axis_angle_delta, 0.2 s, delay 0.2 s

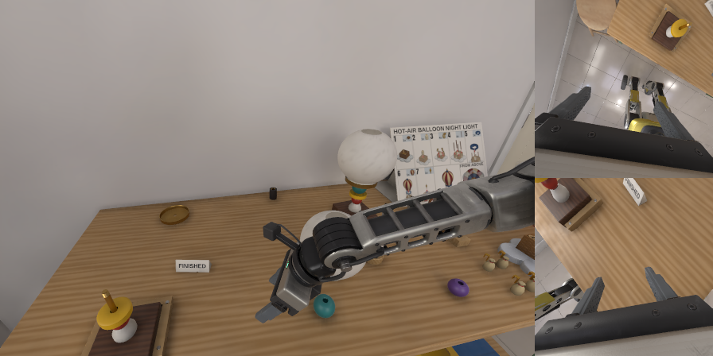R 386 -175 86, 36 36 -86, 71 -71 0, 72. L 284 260 358, 0 0 -100, 0 -100 0, 110. Base. Camera 122 -40 519, 79 -39 -48, -44 -90 0

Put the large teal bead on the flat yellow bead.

right position: -3.8 -9.8 -1.2; rotation: -0.02 0.02 -1.00 15.8
left position: 0.0 0.0 0.0; rotation: 0.87 -0.49 -0.04 0.1
base: 0.0 0.0 0.0
